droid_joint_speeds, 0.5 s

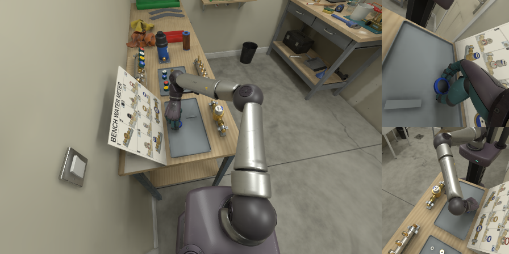R joints 4 76 66 62 146 -95 59, 494 248 18, -1 0 -100, -99 17 1, 42, tips 14 13 124, 24 70 125, 6 71 125, -10 41 62, -21 40 56. Torso joints 673. Camera 15 157 688, 57 2 -82, 4 -100 0

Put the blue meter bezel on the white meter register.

[0.12, -0.15, 0.07, 0.03, 0.06, -0.15, -0.01, 0.72, 0.000, 0.000, 0.000, 0.000, 0.000, 0.000, 0.000, -0.002, -0.001, 0.000, 0.002, -0.007, -0.001, 0.000, -0.004, 0.000]
